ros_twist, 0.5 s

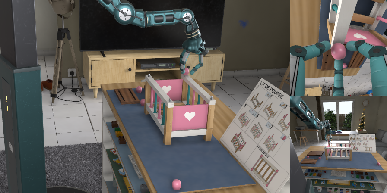R 561 -238 210, -17 13 -98, -79 57 21, 36, tips 0 -27 152, 23 13 152, -23 13 153. Base. Camera -617 -1673 795, 52 77 -36, 84 -54 4

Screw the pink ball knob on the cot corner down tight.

twist: {linear: {x: 0.000, y: 0.000, z: 0.000}, angular: {x: 0.00, y: 0.00, z: 0.00}}
gripper: {position: 0.011}
thumb: {thumb_x: 0.000, thumb_y: 0.026, thumb_z: -0.008}
index: {index_x: -0.027, index_y: -0.016, index_z: -0.011}
middle: {middle_x: 0.030, middle_y: -0.019, middle_z: -0.012}
cmd_vel: {linear: {x: 0.000, y: 0.000}, angular: {z: 0.000}}
